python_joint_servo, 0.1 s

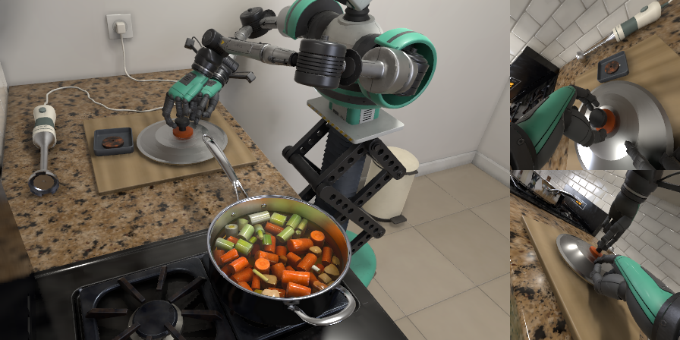R joints 45 75 -60 132 -148 23 -140, 454 -118 927, 35 30 -89, 68 57 46, 0, tips 33 78 95, 29 110 122, 5 40 64, -10 37 59, -22 37 54. L joints 111 14 -103 92 66 -83 97, 541 -28 994, 0 -1 -100, -96 -29 0, 47, tips 15 -16 124, 24 -78 125, 6 -78 125, -10 -40 66, -22 -39 60. Torso joints 253. Base. Camera 800 932 1521, -38 -73 -57, -91 42 7
right.servo_j([0.789, 1.312, -1.052, 2.302, -2.578, 0.401, -2.450])
right.gripper.move(0.000)
right.move_thumb(0.033, 0.078, 0.095)
right.move_index(0.029, 0.110, 0.122)
right.move_middle(0.005, 0.040, 0.064)
right.move_ring(-0.010, 0.037, 0.059)
right.move_little(-0.022, 0.037, 0.054)
left.servo_j([1.933, 0.246, -1.794, 1.605, 1.159, -1.455, 1.700])
left.gripper.move(0.047)
left.move_thumb(0.015, -0.016, 0.124)
left.move_index(0.024, -0.078, 0.125)
left.move_middle(0.006, -0.078, 0.125)
left.move_ring(-0.010, -0.040, 0.066)
left.move_little(-0.022, -0.039, 0.060)
torso.move(0.253)
base.move(0.000, 0.000, 0.000)

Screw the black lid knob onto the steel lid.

right.servo_j([0.813, 1.322, -1.049, 2.317, -2.543, 0.419, -2.465])
right.move_thumb(0.033, 0.079, 0.094)
right.move_index(0.029, 0.104, 0.123)
right.move_little(-0.022, 0.037, 0.055)
left.servo_j([1.938, 0.061, -1.793, 1.370, 1.281, -1.729, 2.042])
left.gripper.move(0.046)
left.move_thumb(0.015, -0.017, 0.124)
left.move_index(0.024, -0.077, 0.125)
left.move_middle(0.006, -0.077, 0.125)
left.move_little(-0.022, -0.039, 0.059)
torso.move(0.246)
